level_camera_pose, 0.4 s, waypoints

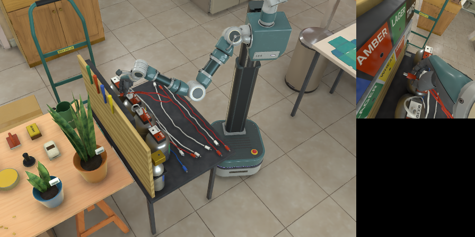R -281 1343 1289, -20 93 -32, -49 19 85, 10, tips 15 34 125, 24 60 126, 6 58 125, -10 43 56, -22 42 51. Base. Camera 2334, 1 77 64, 100 -1 0
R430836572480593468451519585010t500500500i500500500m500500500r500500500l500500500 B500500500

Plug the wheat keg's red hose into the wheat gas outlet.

R423835568497598479454517587000t502523492i498487495m499490496
